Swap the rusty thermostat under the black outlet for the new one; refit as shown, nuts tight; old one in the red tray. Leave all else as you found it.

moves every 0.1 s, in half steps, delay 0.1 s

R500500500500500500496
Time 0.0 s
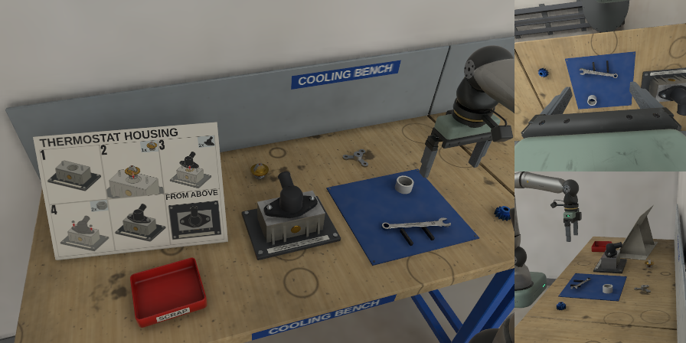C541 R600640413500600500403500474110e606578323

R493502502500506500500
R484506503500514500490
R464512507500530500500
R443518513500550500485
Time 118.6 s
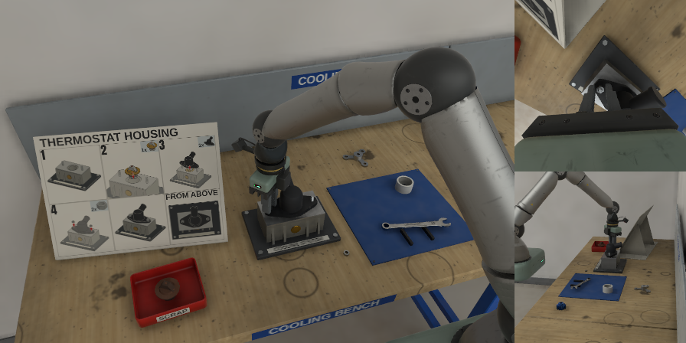C541 R505677422500600500550500586019e557565370

R500500500500456500500
R500500500500428500500
R500500500500406500500
R500500500500394500500
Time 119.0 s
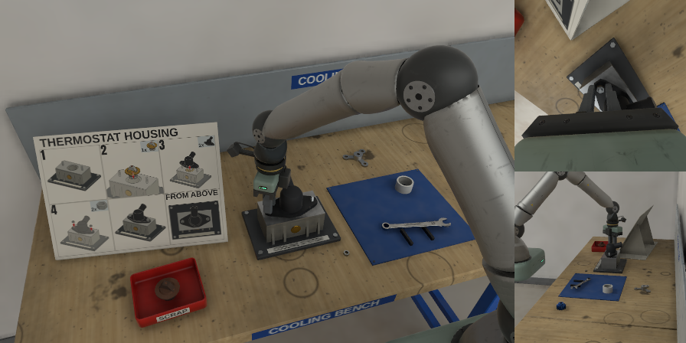C541 R505677422500600500521500598019e558565372

R500500500500390500500
R500500500500388500500
R500500500500388500500
R500502500500388500500
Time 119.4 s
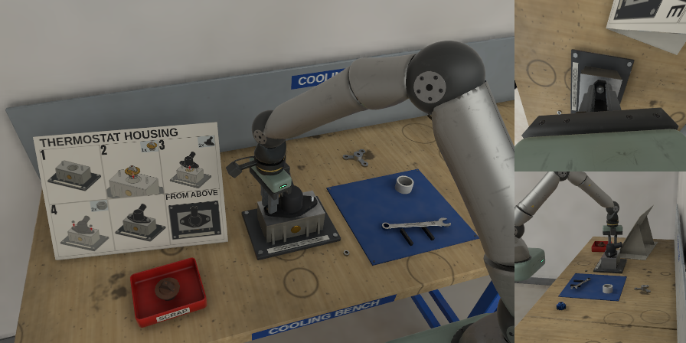C541 R505677422500600500441500581019e563565376

R500502500500388500500
R500500500500388500500
R500500500500388500500e529510528
R500500500500388500500
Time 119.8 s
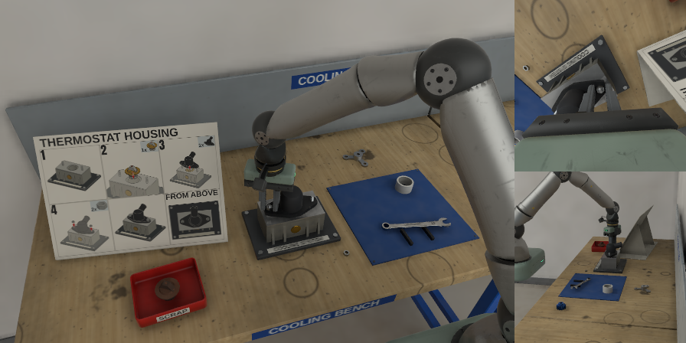C541 R505677422500600500400500508019e568567381

R500500500500390500500
R500500500500390500500
R500500500500388500500e527518532
R500500500500388500500
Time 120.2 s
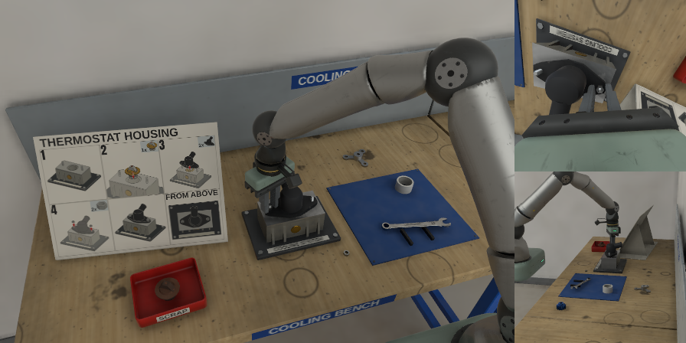C541 R505677422500600500428500430019e574569387

R500500500500388500500
R500500500500388500500
R500500500500388500500e525526532
R500500500500388500500
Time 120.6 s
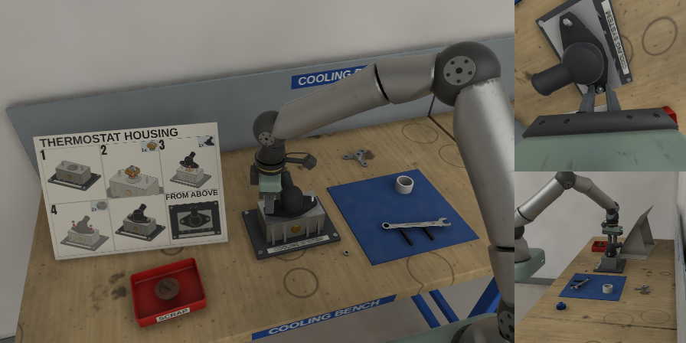C541 R505677422500600500506500400019e579574394

R500502500500390500500
R500502500500390500500
R500500500500388500500e522532528
R500500500500398500500
